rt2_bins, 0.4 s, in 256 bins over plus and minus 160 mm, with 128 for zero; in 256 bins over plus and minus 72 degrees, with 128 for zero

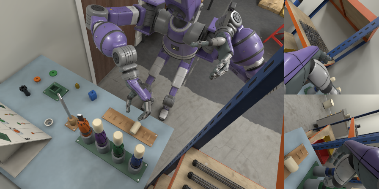R 629 41 184, 60 4 -80, -6 100 1, 41, tips 15 18 124, 21 75 126, 4 75 125, -12 75 122. L 462 179 422, 82 -56 -9, -55 -83 9, 96, tips 15 12 123, 21 -106 124, 4 -106 125, -13 -107 122. Camera 934 168 801, -53 -19 -83, -48 87 10

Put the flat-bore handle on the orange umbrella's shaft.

0 112 133 63 126 143 122 145 128 128 128 128 128 128 128 128 128 128 128 128 128 128 128 128 128 128 0 128 128 128 128 128 128 128 128 128 128 128 128
